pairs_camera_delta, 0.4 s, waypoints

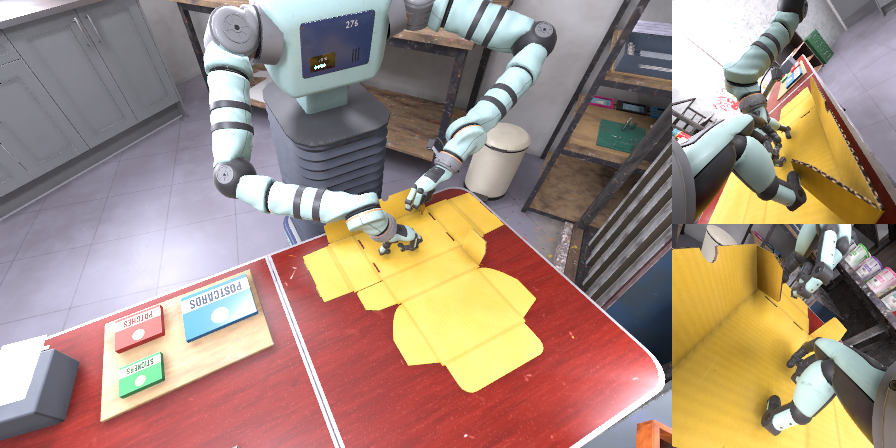R 156 68 779, 5 66 75, 98 -16 8, 29, tips 13 11 90, 13 68 91, 5 37 63. L 201 -40 793, -14 78 61, 72 -35 61, 29, tips 12 -11 91, 13 -68 91, 5 -37 63. Base. Camera 636, -5 -66 -75

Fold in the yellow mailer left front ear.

R: position x=-1 y=+8 z=+9 rotation rx=+0.1 ry=-0.4 rz=+0.2 grip=+5 thumb thumb_x=+1 thumb_y=-2 thumb_z=+1 index index_x=-1 index_y=+7 index_z=+3 middle middle_x=+0 middle_y=+0 middle_z=+0 | L: position x=+4 y=-12 z=-26 rotation rx=+0.1 ry=+0.2 rz=+0.3 grip=-1 thumb thumb_x=+1 thumb_y=+0 thumb_z=+0 index index_x=+0 index_y=+0 index_z=+0 middle middle_x=+0 middle_y=+0 middle_z=+0
